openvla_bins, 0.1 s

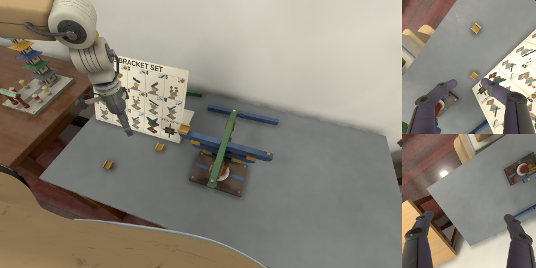R 401 60 298, 0 58 81, -61 -64 46, 126, tips 0 -74 146, 0 74 147. L -228 -28 599, 0 59 81, -44 -73 53, 42, tips 0 30 146, 0 -29 147. Base. Head 23 54. Camera 701, 0 -58 -82

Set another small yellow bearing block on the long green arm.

128 128 128 128 128 128 255 128 128 128 128 128 128 117 137 137 128 118 111 86 128 128 128 128 128 128 128 128 128 128 128
